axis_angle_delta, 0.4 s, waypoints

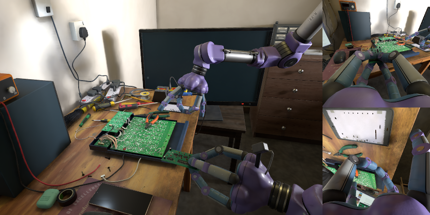R 573 -388 39, 39 13 -91, -32 95 0, 1, tips 0 -10 163, 121 0 174, 0 10 163, -121 0 174. L 651 8 114, 70 -72 -5, -48 -51 72, 2, tips 0 10 177, 11 1 177, -1 -11 177, -11 0 177. Camera 805 399 506, -15 -87 -48, -98 18 -3

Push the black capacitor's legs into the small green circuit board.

right position: 0.6 1.7 4.0; rotation: 0.74 0.07 -0.67 5.9; gripper: 0.0; thumb: 0.0 0.3 -0.2; index: 0.0 0.0 0.0; middle: 0.0 -0.5 -0.4; ring: 0.0 0.0 0.0
left position: -0.2 -0.5 2.5; rotation: -0.27 -0.22 -0.94 2.9; gripper: 0.0; thumb: -0.1 -2.6 -1.9; index: -3.4 -1.0 -2.7; middle: 0.1 3.7 -3.1; ring: 3.3 0.8 -2.6
